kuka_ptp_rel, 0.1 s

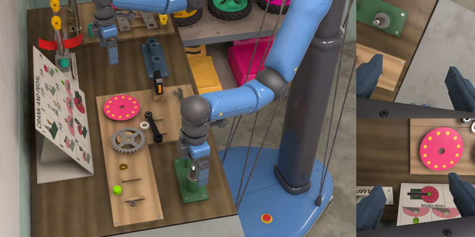R joints -1 25 87 0 -112 1, 576 -209 1043, 0 0 -100, 0 100 0, 94. L joints 20 20 94 0 -115 -20, 517 373 1043, 0 0 -100, 0 100 0, 94. Torso joints 828. Base. Camera 953 1336 2295, -27 -65 -71, -92 38 -1

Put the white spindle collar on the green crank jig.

R: PTP_REL {A1 -0.30, A2 0.18, A3 -0.30, A4 -0.14, A5 0.06, A6 0.25}
L: PTP_REL {A1 0.26, A2 0.23, A3 -0.60, A4 0.11, A5 0.28, A6 -0.21}
SET_base({forward 5.6, left 16.1, turn_left -1.22})
